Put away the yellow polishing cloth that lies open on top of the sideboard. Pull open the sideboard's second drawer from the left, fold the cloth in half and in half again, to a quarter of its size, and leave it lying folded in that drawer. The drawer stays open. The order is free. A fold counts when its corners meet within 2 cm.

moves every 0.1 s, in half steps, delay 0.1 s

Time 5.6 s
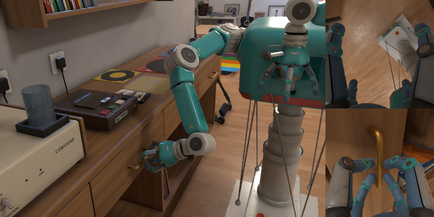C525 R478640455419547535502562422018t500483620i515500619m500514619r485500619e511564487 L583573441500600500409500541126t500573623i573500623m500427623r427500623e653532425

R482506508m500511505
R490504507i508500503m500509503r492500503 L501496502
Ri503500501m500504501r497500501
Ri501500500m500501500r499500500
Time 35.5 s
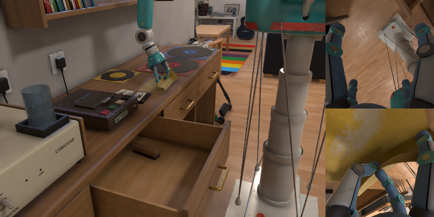C525 R496605566544588481581452465000t500490624i575500622m500499615r425500622e488486575 L583503441500600500409500541126t500573623i573500623m500427623r427500623e654463431

R459500517494500492500
R454502519497500497500
R456504519499500498500
R460506519499500498500
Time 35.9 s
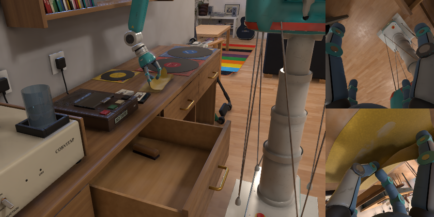C525 R487605569549584478578446467000t500490624i575500622m500499615r425500622e488492574 L583503441500600500409500541126t500573623i573500623m500427623r427500623e654463431

R469510515
R475512513
R484510509
hold
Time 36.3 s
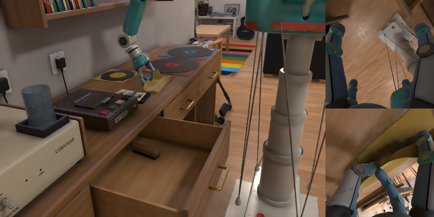C525 R481608572550584478577445467000t500490624i575500622m500499615r425500622e488499572 L583503441500600500409500541126t500573623i573500623m500427623r427500623e654463431

hold
hold
hold
Rt500494499m500506505
Rt500492499m500508504
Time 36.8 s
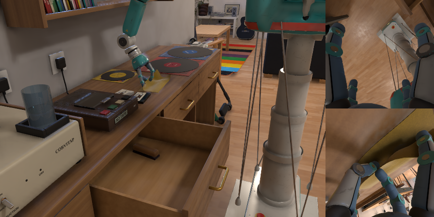C525 R480608572550584478577446467000t500490624i575500622m500499615r425500622e488500572 L583503441500600500409500541126t500573623i573500623m500427623r427500623e654463431

hold
Rm500507502
Rt500498500m500508502
Rm500508502
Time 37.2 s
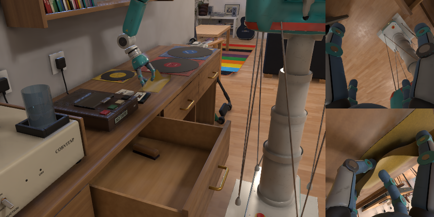C525 R480608572550584478577446467010t500483623i575500622m500507619r425500622e488500572 L583503441500600500409500541126t500573623i573500623m500427623r427500623e654463431

Rm500509502
Rm500509502
Rm500509502
Rm500510502
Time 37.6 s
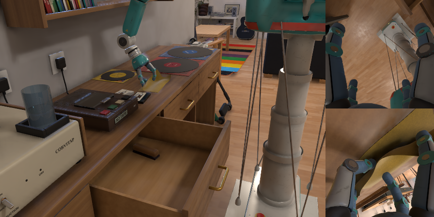C525 R480608572550584478577446467021t500483623i575500622m500517621r425500622e488500572 L583503441500600500409500541126t500573623i573500623m500427623r427500623e654463431

Rm500510502
Rm500510501
Rm500510501
Rm500509500
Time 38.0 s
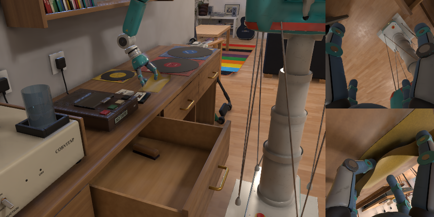C525 R480608572550584478577446467031t500483623i575500622m500527623r425500622e488500572 L583503441500600500409500541126t500573623i573500623m500427623r427500623e654463431

Rm500510500
R498498501m500510500
Rm500509500
hold
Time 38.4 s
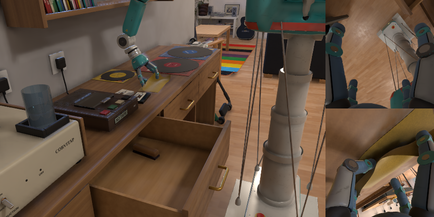C525 R480608572550584478577446467042t500483623i575500622m500538623r425500622e488500572 L583503441500600500409500541126t500573623i573500623m500427623r427500623e654463431

hold
hold
R503500501
Re505502513
Re509502527
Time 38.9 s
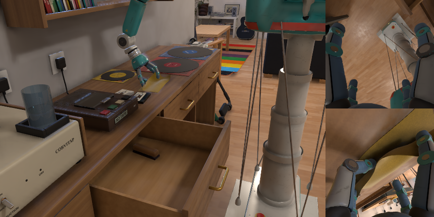C525 R480608572550584478577446467046t500483623i575500622m500543623r425500622e488500572 L583503441500600500409500541126t500573623i573500623m500427623r427500623e654463431

Re509502527
Re507504523
Re508504525
Re509506527
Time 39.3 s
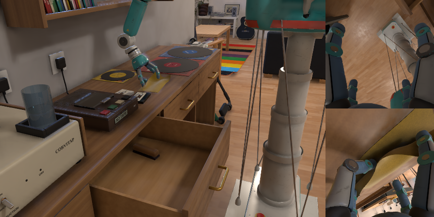C525 R480608572550584479577446467046t500484623i575500622m500543623r425500622e489501577 L583503441500600500409500541126t500573623i573500623m500427623r427500623e654462431

Re509508527
Re510506524
Re509506520
Re509510522
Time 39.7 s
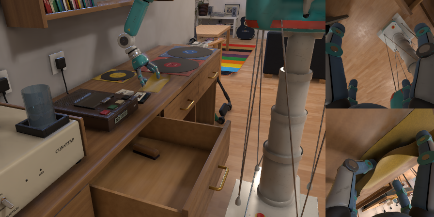C525 R480608572550584479577446467046t500483623i575500622m500543623r425500622e491502583 L583503441500600500409500541126t500573623i573500623m500427623r427500623e654462431

Re512508523
Re512510523
Re512514523
Re514512522
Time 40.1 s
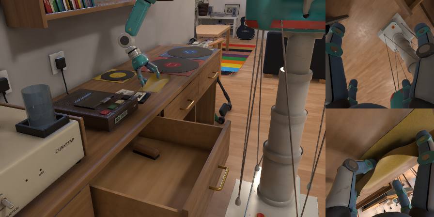C525 R480608572550584479577446467046t500484623i575500622m500543623r425500622e494503588 L583503441500600500409500541126t500573623i573500623m500427623r427500623e654462431

Re514514522
Re516514523
R501498502499502498500e516518522
Re518520523
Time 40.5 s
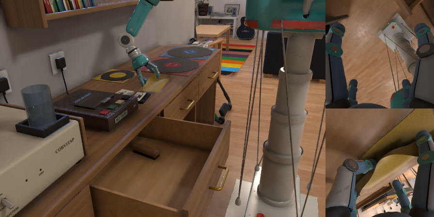C525 R480608572550584479577446467046t500483623i575500622m500543623r425500622e496506593 L583503441500600500409500541126t500573623i573500623m500427623r427500623e654462431

Re517524521
Re519522520
Re522526521
R502498499e521524519
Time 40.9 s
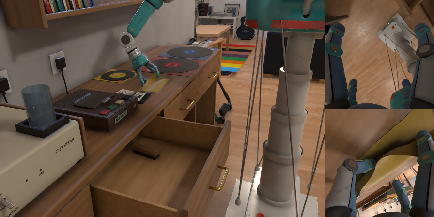C525 R480608572550584478577445467046t500483623i575500622m500543623r425500622e500510597 L583503441500600500409500541126t500573623i573500623m500427623r427500623e654462431

Re523528519
Re524532516
R501498502e526534515
Re524538510
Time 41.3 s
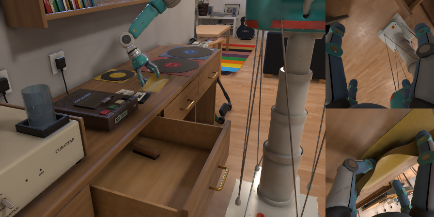C525 R480608572550584478577445467047t500483623i575500622m500543623r425500622e505516602 L583503441500600500409500541126t500573623i573500623m500427623r427500623e654462431

Re525536509
R495496504501500502500e519526505
R482494510503500507500e507508501
R472490512505500511500
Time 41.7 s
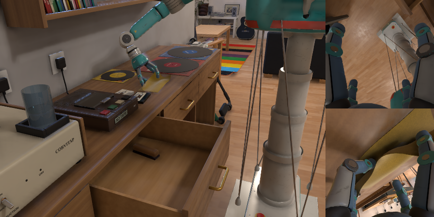C525 R479608573549584479578446466047t500482623i575500622m500543623r425500622e510523604 L583503441500600500409500541126t500573623i573500623m500427623r427500623e654462431

R472486512505500511500
R481478510506504515500
R490470507510510518500
R499464503510516519500
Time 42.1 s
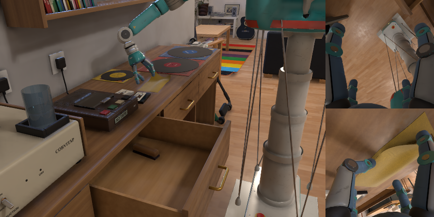C525 R474605575540590482582456463047t500482623i575500622m500543623r425500622e510520605 L583503441500600500409500541126t500573623i573500623m500427623r427500623e654462431

R502474499506512515500
R502488499
hold
hold
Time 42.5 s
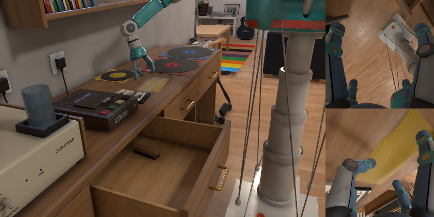C525 R474601575531594483582465456047t500482623i575500622m500543623r425500622e512512611 L583503441500600500409500541126t500573623i573500623m500427623r427500623e654462431

hold
R501506502498496494500
R499514503495492489500
R498516501493492490500
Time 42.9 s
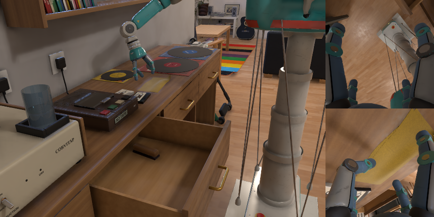C525 R474602575534592483582462458047t500482623i575500622m500543623r425500622e511513610 L583503441500600500409500541126t500573623i573500623m500427623r427500623e654462431

R498508501497494493500
R501484502504504505500
R503462501510516518500
R509458501514522522500
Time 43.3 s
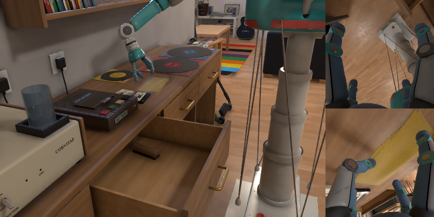C525 R473602575534592483582462458047t500482623i575500622m500543623r425500622e510515608 L582503441500600500409500541126t500573623i573500623m500427623r427500623e654462431

R512468497513526521500
R510482493509530511500
R509492496506534504500
R507496497507536501500
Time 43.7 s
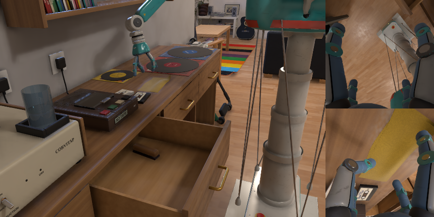C525 R475596574520597486575476439047t500482623i575500622m500543623r425500622e513504616 L583503441500600500409500541126t500573623i573500623m500427623r427500623e654462431

R508498499507536501500
R510500498507536501500
R509500496507536501500
R511500495507534501500
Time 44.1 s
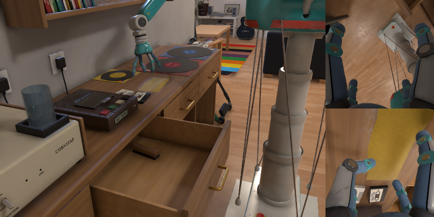C525 R477597574514598487556481420047t500482623i575500622m500543623r425500622e514501617 L583503441500600500409500541126t500573623i573500623m500427623r427500623e654462431

R513502495505534502500e507500506
R514502496505536502500e507500506
R512502497507536501500
R511502495507536501500
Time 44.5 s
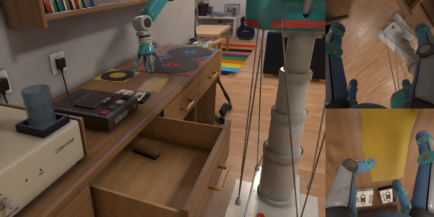C525 R479597573509599488534486407047t500482623i575500622m500543623r425500622e515499618 L583503441500600500409500541126t500573623i573500623m500427623r427500623e654462431

R513502495507536501500
R513502495507536501500
R512502497507536501500
R511502495505536502500
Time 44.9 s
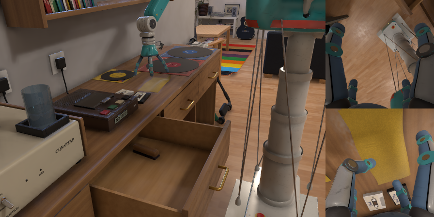C525 R481598571505600492508492401047t500482623i575500622m500543623r425500622e514498618 L583503441500600500409500541126t500573623i573500623m500427623r427500623e654462431

R513502495504536500500
R513504495506536500500e509518505
R513504495507536501500e519536509
R511502495507534501500e527544512
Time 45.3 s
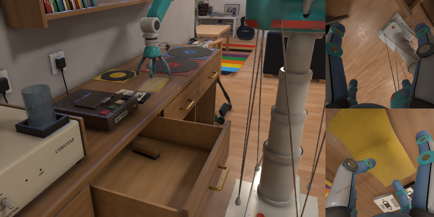C525 R484600570502600496482496402047t500482623i575500622m500543623r425500622e515500618 L583503441500600500409500541126t500573623i573500623m500427623r427500623e654462431

R511500495505530502500e528546510
R509502496504524500500e534554509
R506500498503516501500e540560507
hold
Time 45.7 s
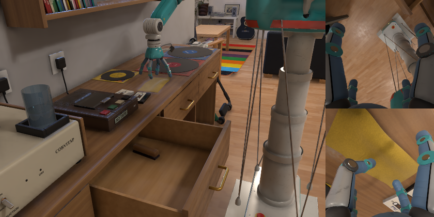C525 R486600570500600500462500408047t500482623i575500622m500543623r425500622e522510621 L583503441500600500409500541126t500573623i573500623m500427623r427500623e654462431

hold
R500498500500500500500
hold
Rt500499500
Rt500492503i504500498m500505501r496500498
Rt500476505i511500494m500514502r489500494
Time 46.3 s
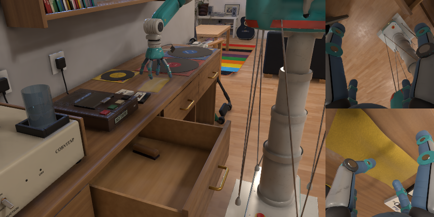C525 R486600569500600500460500408047t500482623i575500622m500543623r425500622e525515621 L583503441500600500409500541126t500573623i573500623m500427623r427500623e654462431

Rt500458503i515500491m500524501r484500490
Rt500457498i515500490m500524499r485500490
Rt500467495i511500492m500518498r489500492
Rt500482495i508500494r493500495
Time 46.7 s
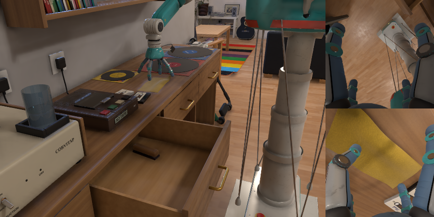C525 R486600569500600500460500408105t500445628i587500615m500563625r412500615e525515621 L583503441500600500409500541126t500573623i573500623m500427623r427500623e654462431

Rm500504499r495500497
Ri503500498r497500497
Ri502500498
R500504504t500511500i501500499m500492499e506512500
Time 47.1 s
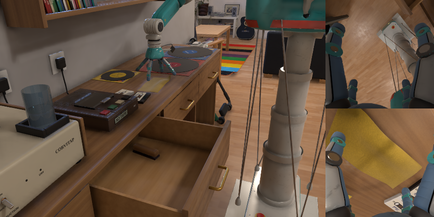C525 R486600569500600500460500408126t500427623i595500609m500572624r404500609e525515621 L583503441500600500409500541126t500573623i573500623m500427623r427500623e654462431

R498514510t500513500m500488500e513522499
R497520514t500512500e516528497
R497522514t500508499m500490499e516528497
R499522509t500506500m500491500e516528496
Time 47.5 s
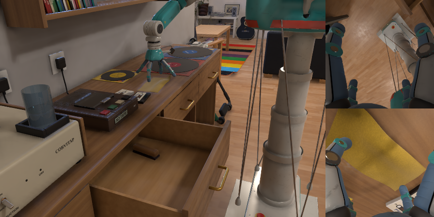C525 R485603571500600500460500408110t500439623i596500609m500562624r407500612e527518621 L583503441500600500409500541126t500573623i573500623m500427623r427500623e654462431

R500518504t500505500m500496500e513526495
R501516502t500502500e512526493
R501516502t500502501i499500501m500488500r497500498e512528493
R500512500t500498500i501500500m500497500r496500497e510522493
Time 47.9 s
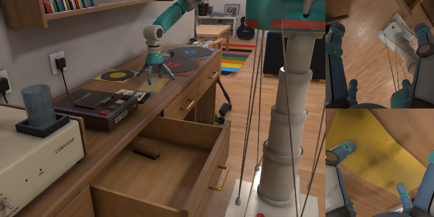C525 R485608572500600500460500408097t500445623i596500609m500555623r407500612e530524620 L583503441500600500409500541126t500573623i573500623m500427623r427500623e654462431

Rt500501500m500497500
Rt500502500m500503500
hold
hold
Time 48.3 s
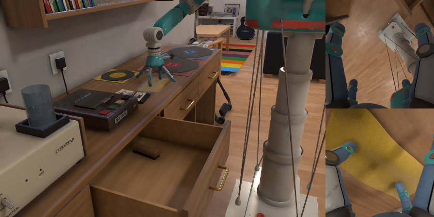C525 R485609572500600500460500408092t500446623i596500609m500551624r405500610e531527620 L583503441500600500409500541126t500573623i573500623m500427623r427500623e654462431

R501502502
R501508502
R500510500
R500508500
